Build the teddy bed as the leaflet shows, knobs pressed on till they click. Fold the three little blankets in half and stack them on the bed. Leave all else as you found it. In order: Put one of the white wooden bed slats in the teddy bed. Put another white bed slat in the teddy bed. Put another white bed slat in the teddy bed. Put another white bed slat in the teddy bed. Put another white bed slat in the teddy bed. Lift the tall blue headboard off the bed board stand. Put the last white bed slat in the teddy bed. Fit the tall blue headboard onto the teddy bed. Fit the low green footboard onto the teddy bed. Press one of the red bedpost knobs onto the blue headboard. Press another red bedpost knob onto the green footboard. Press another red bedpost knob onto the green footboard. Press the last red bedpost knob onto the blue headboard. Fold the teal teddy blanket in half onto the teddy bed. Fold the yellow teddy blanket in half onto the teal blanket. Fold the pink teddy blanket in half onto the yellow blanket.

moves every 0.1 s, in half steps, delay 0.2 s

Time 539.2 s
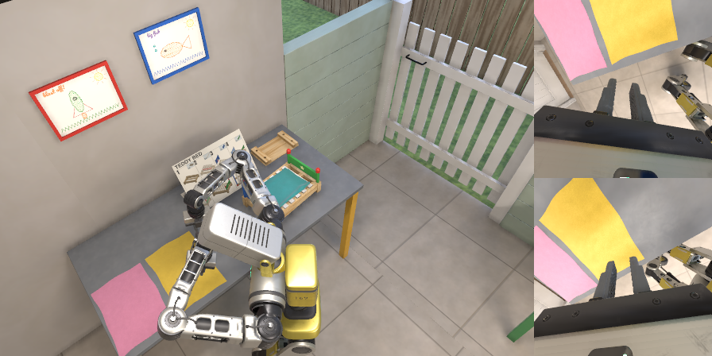C548 R402837477493600500597507523023e446793532 L402837427466594500594534501022e403785355

B506499418
B506499419
B506500421
B506500423
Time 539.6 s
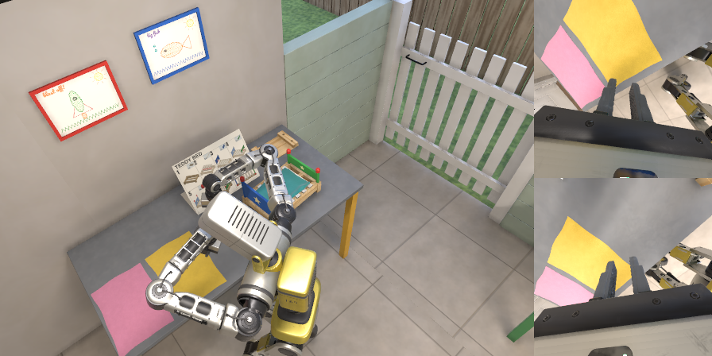C548 R419837497493600501600507498023e475793539 L407837448467594509591534477022e389785379

R500500500 B506500426
B506499429
B506499432
B505500436
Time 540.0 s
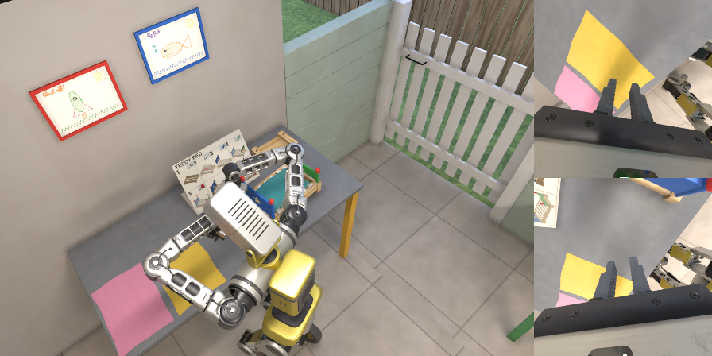C548 R439837511493600503596507475023e504793539 L415837467470594516583534456022e381785404

B504500441
B504500446
B504500451
R497500500 B504500457
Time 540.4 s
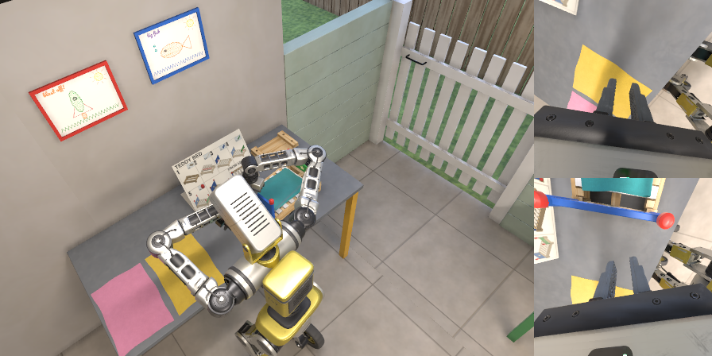C548 R457837519494600504590507456023e527793534 L425837480474594522573534441022e380785426

B503500463
L498500499 B502500468
B502500474
B502500481
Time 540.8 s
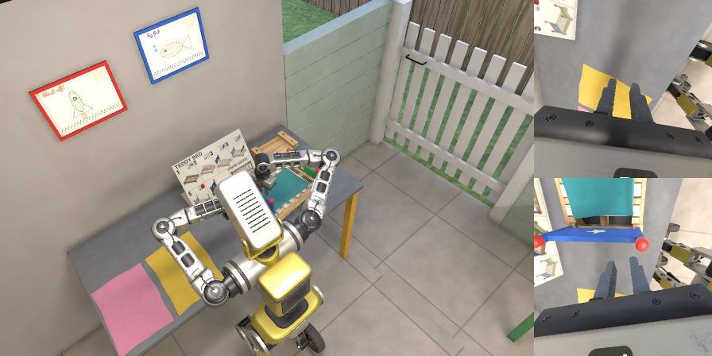C548 R469837522495600505583507445023e542793527 L433837488477594525565534432022e381785441

B501500488
R498500499 L498500499500498500500 B500500494
hold
hold
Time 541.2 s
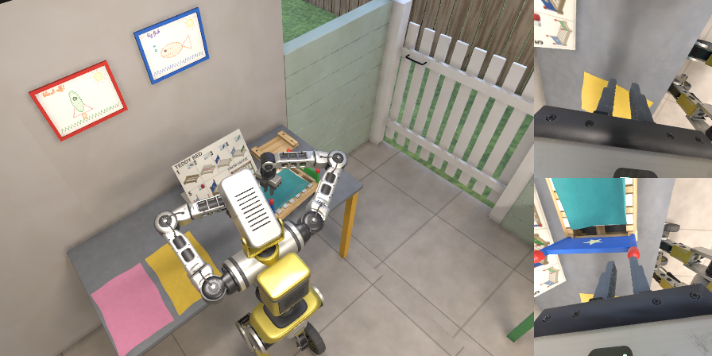C548 R474837523495600505580507441023e548793524 L436837491478594526561534428022e382785447

hold
hold
R491502495500500500524 L491502495498500499524
R480504490500502500500 L480504490
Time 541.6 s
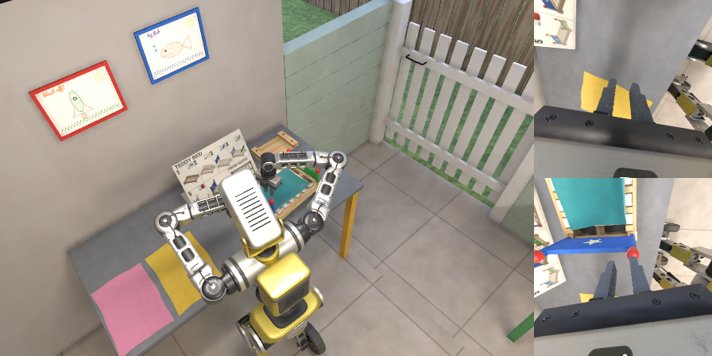C548 R474837523495600505580507441023e548793524 L436837491478594526561534429022e383785447

R465504484 L465506484497502498500
R452506479500502500500 L452508479496502495500
R438510470498504499500 L437510472494502494500
R428512464498506499500 L426510468493502496500
